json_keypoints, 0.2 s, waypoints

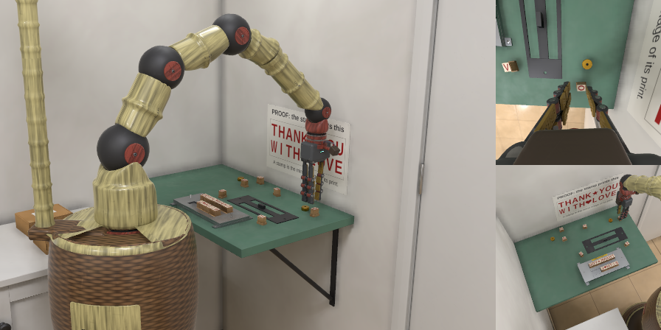R 477 -496 72, -1 2 -100, 72 -70 -2, 34. Camera -1448 -416 723, 96 7 -28, 7 -100 1
{"arm": {"points": [477.5, -498.0, 192.1, 457.3, -477.0, 72.6, 496.1, -514.7, 71.7]}}

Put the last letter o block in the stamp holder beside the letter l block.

{"arm": {"points": [476.9, -505.9, 182.1, 456.6, -486.1, 62.4, 495.7, -523.6, 61.8]}}
